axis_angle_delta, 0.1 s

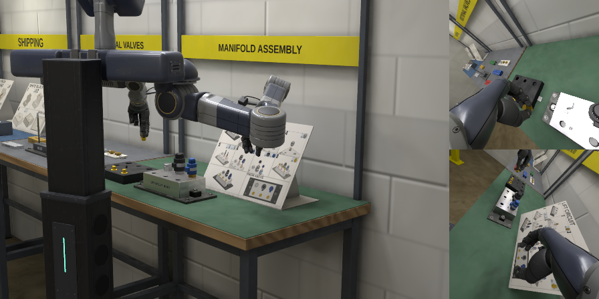R 374 -314 199, -1 0 -100, 59 81 -1, 43, tips 15 18 124, 24 75 125, 6 76 125, -10 40 66, -22 39 59. L 468 170 206, 1 0 -100, -84 -54 -1, 4, tips 15 -36 124, 24 -52 125, 6 -58 125, -10 -42 56, -22 -42 51. Base. Camera -1443 -1138 571, 88 45 -18, 45 -89 0

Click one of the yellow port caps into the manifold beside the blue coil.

right position: 0.0 0.0 0.0; rotation: 0.99 -0.12 -0.01 0.1; gripper: 4.2; thumb: 0.0 0.0 0.0; middle: 0.0 0.0 0.0; ring: 0.0 0.0 -0.1; little: 0.0 0.0 -0.1
left position: -2.0 -5.6 -0.9; rotation: -0.05 0.14 0.99 3.5; gripper: 0.0; thumb: 0.2 -1.2 -0.4; index: -0.2 0.5 -0.2; middle: -0.1 0.8 -0.3; ring: 0.0 0.0 0.0; little: 0.0 0.0 0.0
base: 0.0 0.0 0.0
